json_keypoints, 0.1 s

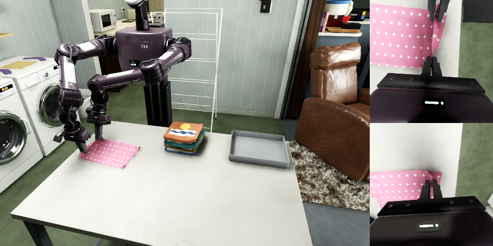R 583 -149 835, -14 4 -99, -10 -99 -2, 8. L 471 -136 835, 41 -1 -91, -10 -99 -3, 4. Base. Camera 1370 522 1513, -84 -19 -51, -21 98 -1
{"right": {"points": [599.8, -153.5, 953.5, 584.6, -135.1, 835.0, 581.9, -162.9, 834.4]}, "left": {"points": [422.3, -134.3, 944.7, 470.1, -147.5, 834.8, 472.4, -123.7, 835.6]}, "base": [0.0, 0.0, 0.000]}

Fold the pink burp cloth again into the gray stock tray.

{"right": {"points": [599.7, -160.5, 944.4, 586.0, -130.2, 826.4, 581.1, -179.9, 824.8]}, "left": {"points": [422.6, -139.6, 934.7, 470.6, -151.0, 824.9, 472.6, -131.1, 825.5]}, "base": [0.0, 0.1, 0.000]}
